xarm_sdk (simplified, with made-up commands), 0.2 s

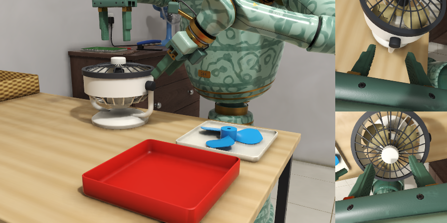R 505 28 986, 0 0 -100, 34 -94 0, 62. L 457 170 904, 25 -67 -70, -94 -35 0, 55. Base. Camera 969 819 1031, -61 -75 -27, -78 63 0
right.set_servo_cartesian([505.2, 28.4, 985.9, -179.9, 0.2, 20.0])
right.set_gripper_position(479)
left.set_servo_cartesian([456.6, 170.4, 904.4, -179.7, -45.4, -69.8])
left.set_gripper_position(425)
base.move(0.0, 0.0, 0.0)

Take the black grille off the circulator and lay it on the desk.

right.set_servo_cartesian([505.1, 28.8, 982.2, -179.8, 0.1, 20.0])
left.set_servo_cartesian([456.7, 167.9, 901.3, -179.6, -45.4, -69.6])
base.move(0.0, 0.1, 0.0)
